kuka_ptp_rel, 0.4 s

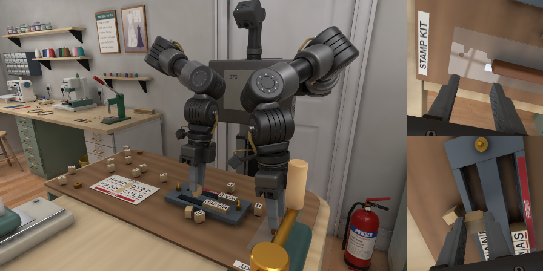R joints 109 -4 -117 76 -66 16 90, 593 -17 84, 15 -3 -99, -98 16 -15, 23. L joints 109 7 -133 63 -67 28 -132, 659 215 86, 4 14 -99, -99 13 -2, 40. Torso joints 721. Base. Camera 1159 269 433, -86 -40 -30, -41 91 -2

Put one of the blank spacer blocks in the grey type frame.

R: PTP_REL {A1 -0.53, A2 -1.48, A3 -0.35, A4 -1.49, A5 0.21, A6 0.14, A7 -0.86}
R: GRIP(19.5)
L: PTP_REL {A1 -0.02, A2 0.13, A3 -0.01, A4 0.02, A5 0.07, A6 -0.01, A7 -0.07}
